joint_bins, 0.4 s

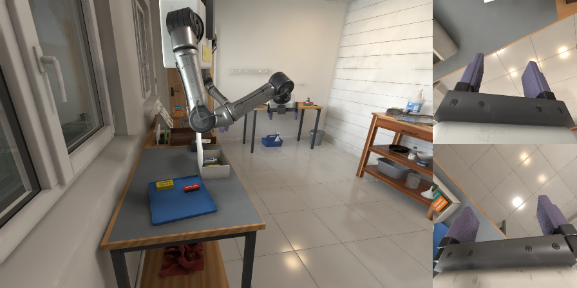R joints 11 15 -6 112 49 -96 124, 468 -176 411, 23 57 -79, 97 -23 11, 94. L joints -23 50 -31 110 37 -73 17, 144 340 172, -24 -3 -97, 31 95 -10, 62. Torso joints 699. Base. Camera 310 -1105 605, -14 93 -35, 99 15 2

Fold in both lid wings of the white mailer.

128 128 128 128 128 128 128 255 128 128 128 128 128 128 128 169 128 106 189 122
